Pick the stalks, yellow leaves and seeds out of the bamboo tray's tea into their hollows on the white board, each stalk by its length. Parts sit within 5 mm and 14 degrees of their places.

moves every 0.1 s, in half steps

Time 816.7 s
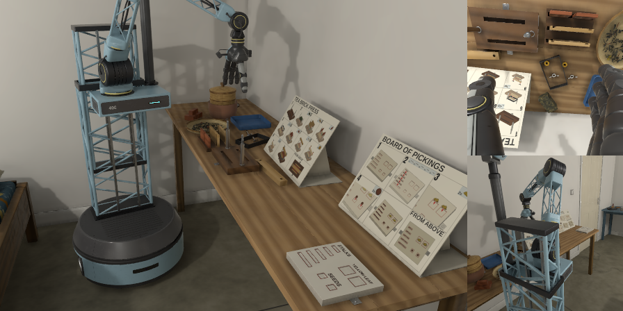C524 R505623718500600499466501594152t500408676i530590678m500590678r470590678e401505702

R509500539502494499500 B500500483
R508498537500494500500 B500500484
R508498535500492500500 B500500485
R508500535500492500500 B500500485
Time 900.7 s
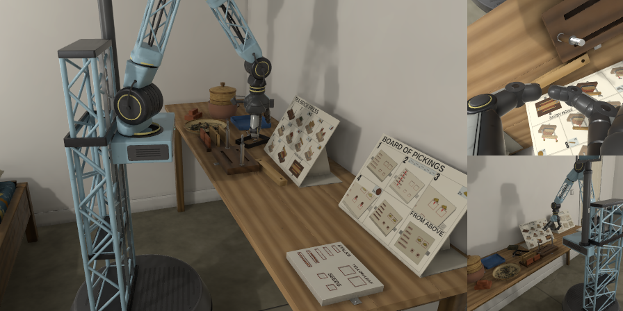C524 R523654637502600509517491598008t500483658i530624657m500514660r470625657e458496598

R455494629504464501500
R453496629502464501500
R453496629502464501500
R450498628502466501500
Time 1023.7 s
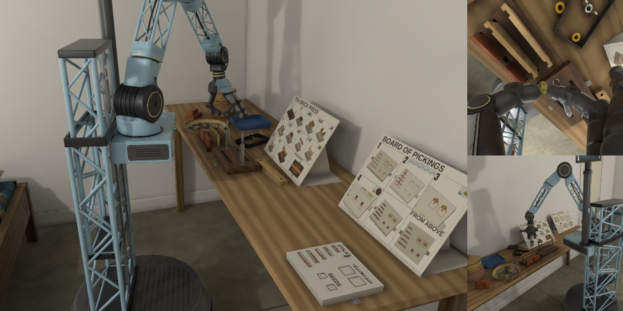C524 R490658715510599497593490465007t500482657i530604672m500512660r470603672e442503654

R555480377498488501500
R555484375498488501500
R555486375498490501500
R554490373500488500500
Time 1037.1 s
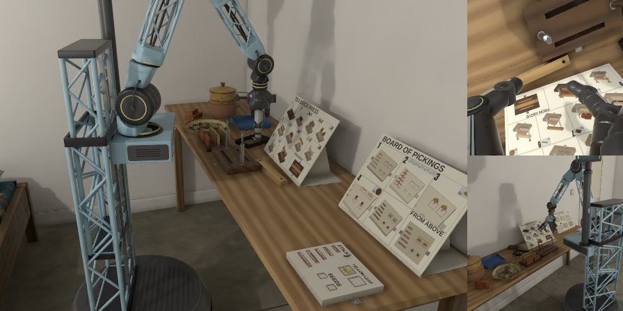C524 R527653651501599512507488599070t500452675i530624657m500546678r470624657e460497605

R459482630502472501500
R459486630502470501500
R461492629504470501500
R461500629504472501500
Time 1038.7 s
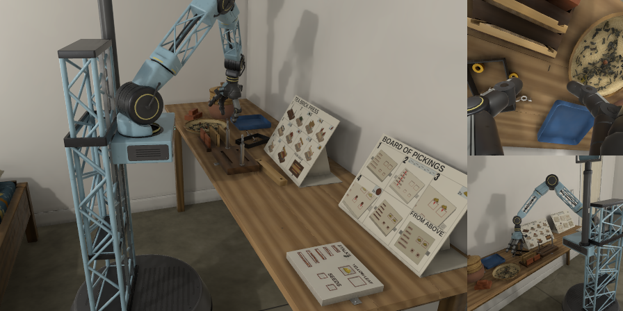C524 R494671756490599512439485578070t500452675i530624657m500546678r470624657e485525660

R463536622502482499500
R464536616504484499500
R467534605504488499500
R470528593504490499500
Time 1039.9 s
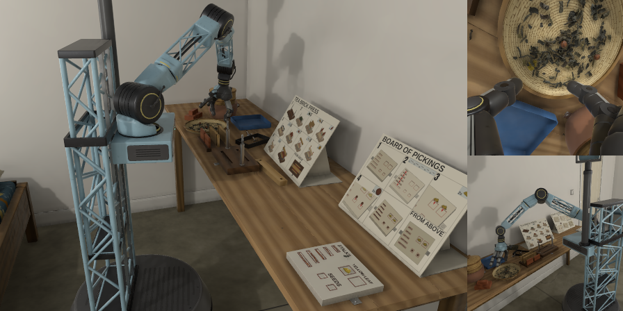C524 R482682794488599511427484567070t500452675i530624657m500546678r470624657e483552690

R500500500
hold
hold
hold
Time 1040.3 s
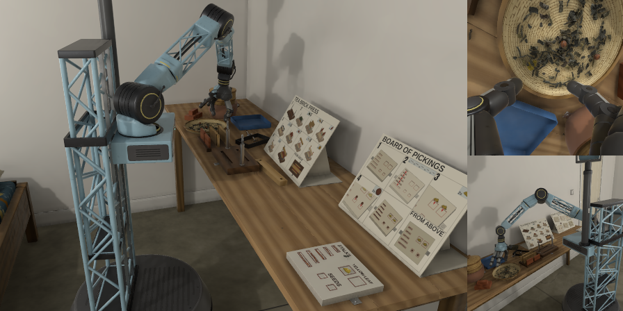C524 R482682794489599511427484567070t500452675i530624657m500546678r470624657e483552690

hold
hold
hold
hold
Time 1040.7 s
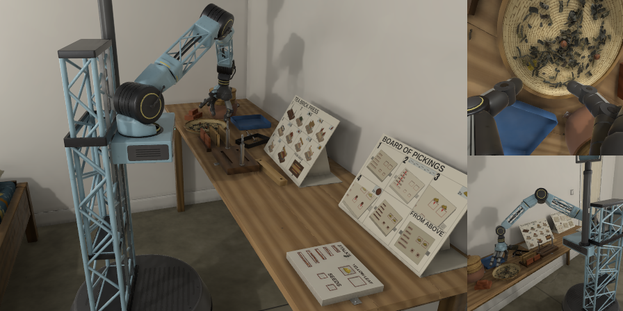C524 R482682794489599511427484567070t500452675i530624657m500546678r470624657e483552690

hold
hold
hold
hold
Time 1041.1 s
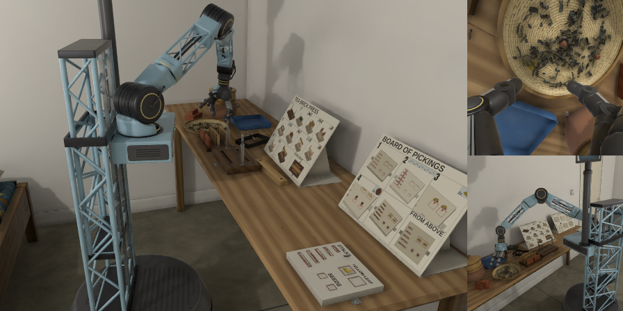C524 R482682794489599511427484567070t500452675i530624657m500546678r470624657e483552690

hold
hold
hold
hold
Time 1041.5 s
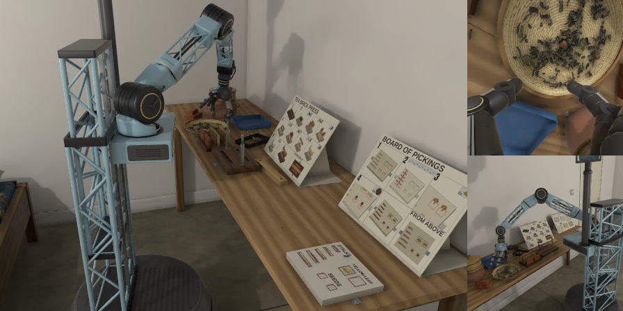C524 R482682794489599511427484567070t500452675i530624657m500546678r470624657e483552690

hold
R486512502500498500500
R474524503
R473536501
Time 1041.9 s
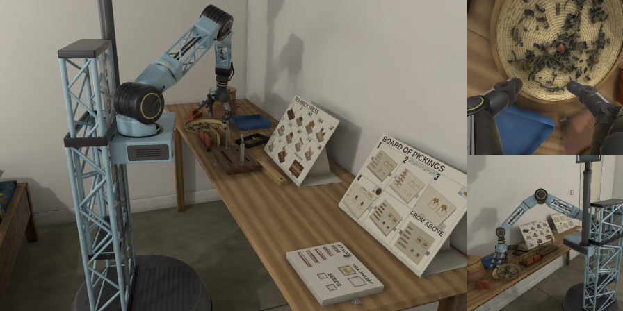C524 R479686795488599511427484566070t500452675i530624657m500546678r470624657e482553691

R484536500
R494532500
R498522501
R500514500
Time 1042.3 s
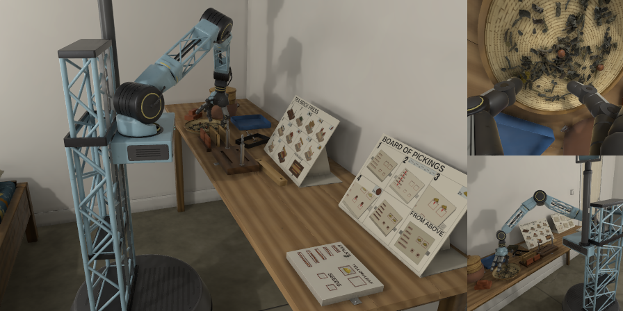C524 R478692795488599510427484566070t500452675i530624657m500546678r470624657e481556694

R499510498
R499510498
R498506501
R495504504
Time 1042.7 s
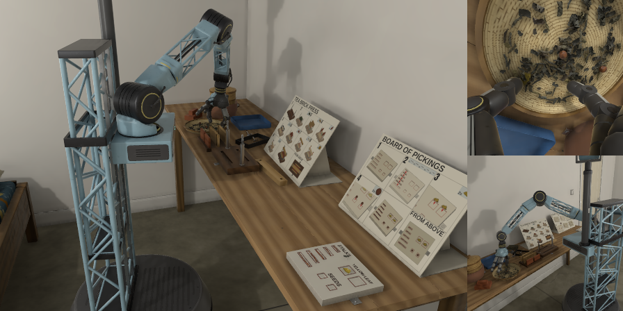C524 R478693795489599511427484566070t500452675i530624657m500546678r470624657e482557694

R491502507
R488502510
R488502510
R486502510
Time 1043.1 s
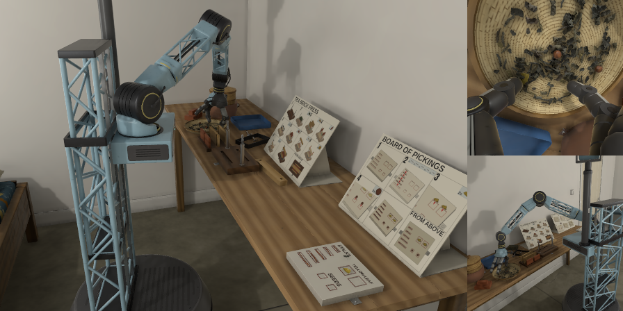C524 R476693797489599510427485566071t500451675i530624657m500546678r470624657e480558695

R488502510
R488502510
R488502510
R488500510
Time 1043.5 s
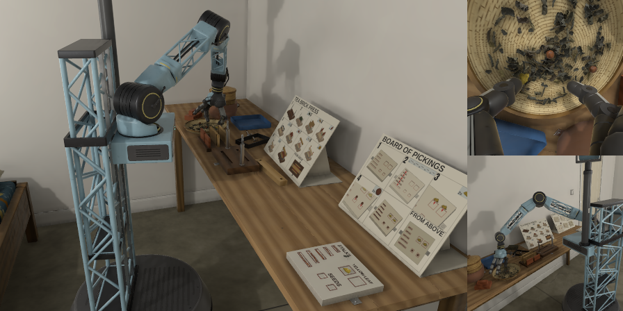C524 R473693799489599510427485566071t500451675i530624657m500546678r470624657e479559697

R488500510
R493492504
R498482499
R500468492502508501500
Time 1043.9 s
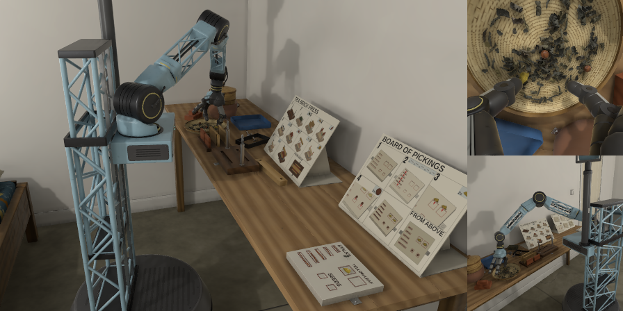C524 R472691799489599511427484567071t500452675i530624657m500546678r470624657e478558697

R498460484500518500500
R490464463498538501500
R481474447498558499500
R479484437498570499500
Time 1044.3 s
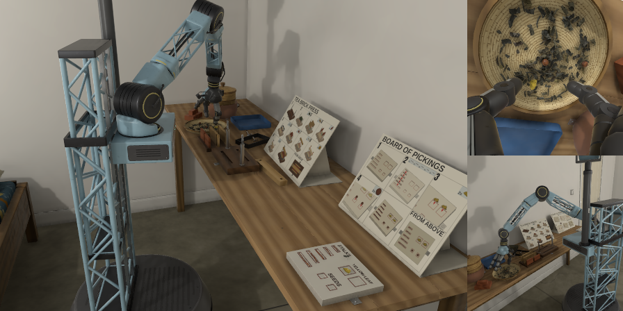C524 R470685791493599513452485586071t500452675i530624657m500546678r470624657e473546693

R480490441498572499500
R485496446498572499500
R486498450496572499500
R485498452496572499500
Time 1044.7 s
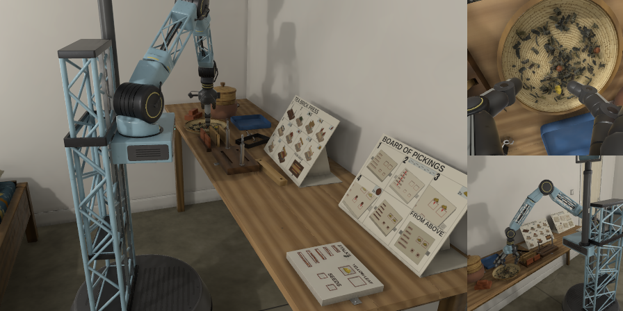C524 R467684781500599514502486599071t500452675i530624657m500546678r470624657e458534690

R485498454496572499500
R484496457496572499500
R482496457496572501500e420476503
R484498459498572501500e422480505
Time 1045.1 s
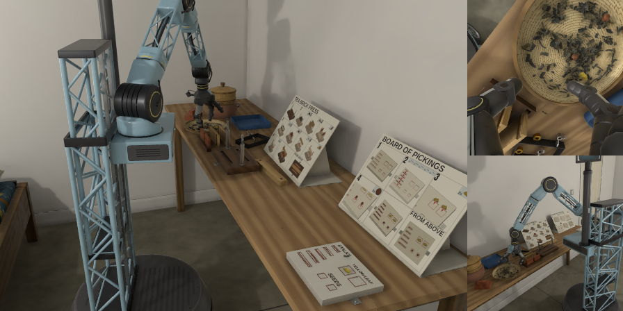C524 R464683772506599511552488585071t500452675i530624657m500546678r470624657e443528690

R487498460498572499500e428486503
R492498465496572499500e439492504
R499500473496572501500e446500509
R510502499496572501500
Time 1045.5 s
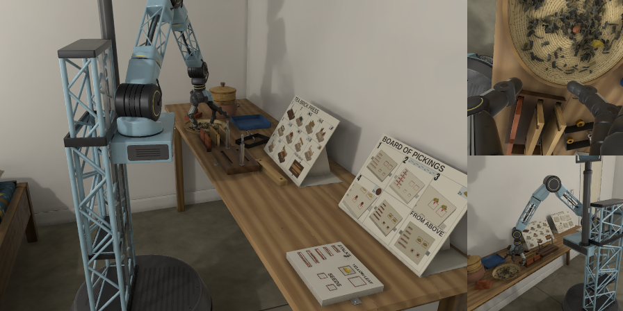C524 R463683765509599506588489547071t500452675i530624657m500546678r470624657e431526691

R519504522498572501500
R523504539498572501500
R522504542498572501500
R524502543498572501500
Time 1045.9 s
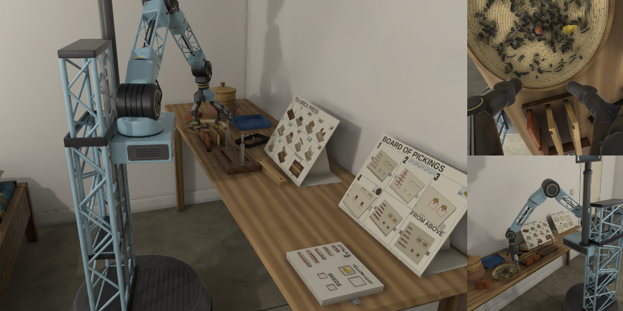C524 R467683773509600499599491497071t500452675i530624657m500546678r470624657e424533698

R524504543500570500500
R527504546501570502500
R528504548501572502500
R531504554502570499500
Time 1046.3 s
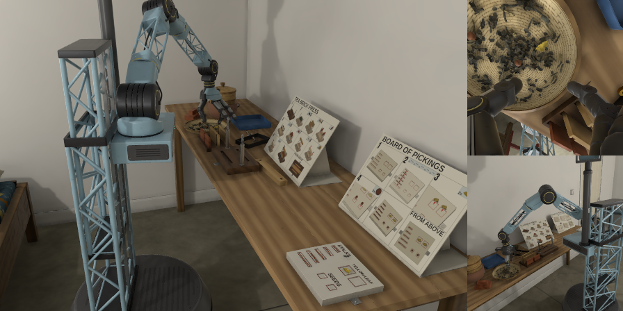C524 R473684782507600495585492447071t500452675i530624657m500546678r470624657e422543706

R530506554502564499500
R526504549502548499500
R523504539501530502500
R514502521502514501500
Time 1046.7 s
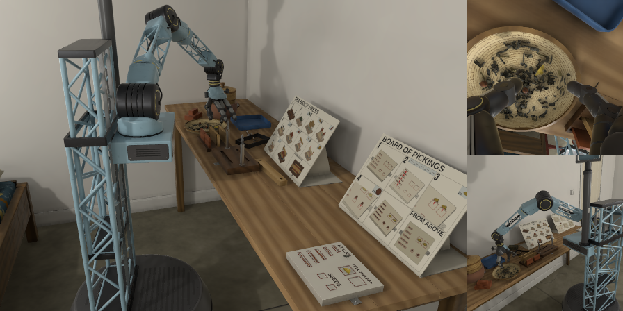C524 R478685792504600493565492424071t500452675i530624657m500546678r470624657e423554713

R506500507502504499500
hold
hold
hold
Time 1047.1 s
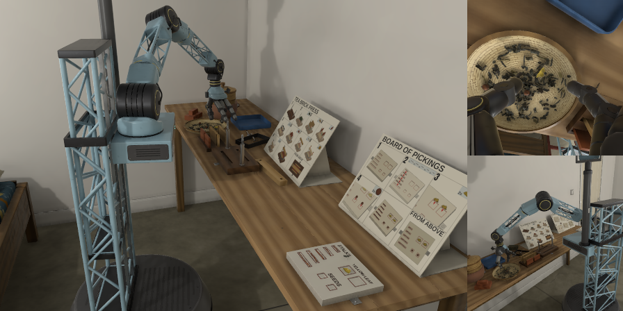C524 R478685792505600494564492424071t500452675i530624657m500546678r470624657e424555713

hold
hold
hold
hold
